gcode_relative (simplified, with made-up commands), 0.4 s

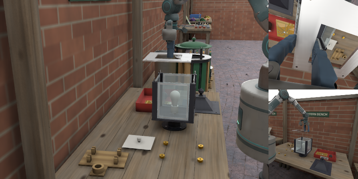R 539 -247 401, 0 0 -100, -14 99 0, 49. Base. Camera 169 1271 684, 34 -90 -29, -94 -35 -1

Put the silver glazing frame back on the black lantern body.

G91 G1 X-18.2 Y-56.4 Z-30.7 A0.0 B0.0 C0.0 S33.4
